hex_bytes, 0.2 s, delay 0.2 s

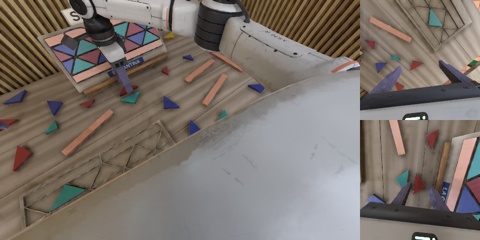R -212 389 398, 0 100 0, -60 0 80, 58. L -440 300 97, 0 100 0, 4 0 -100, 128. Base. Camera 1270, 0 86 52, 100 0 0

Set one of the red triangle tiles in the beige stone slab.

80280485C8008008008B3800800800800800800000800800800
